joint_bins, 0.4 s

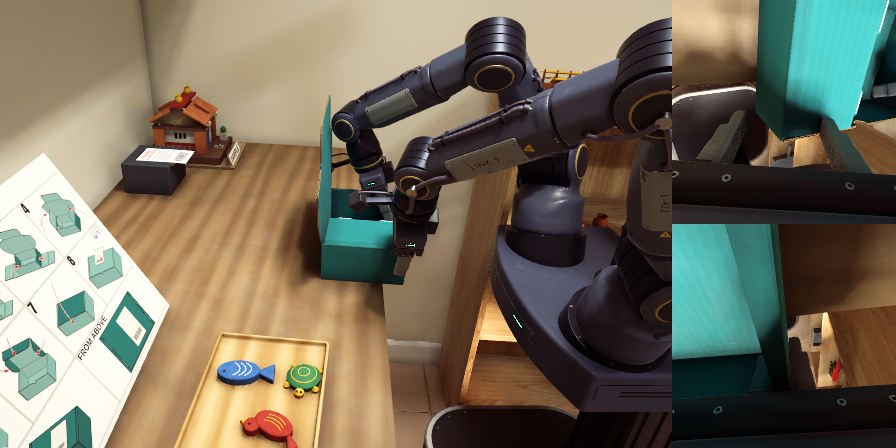R joints -45 60 -74 100 32 77 -28, 383 -220 853, -40 4 -91, -10 -99 0, 9. L joints -3 28 22 111 -4 41 20, 396 7 907, -3 -46 -89, -8 -88 46, 72. Torso joints 449. Base. Camera 567 791 1393, -6 -87 -49, -100 4 5

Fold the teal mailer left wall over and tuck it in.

128 128 128 128 128 128 128 0 81 157 103 93 96 177 173 146 128 128 128 128
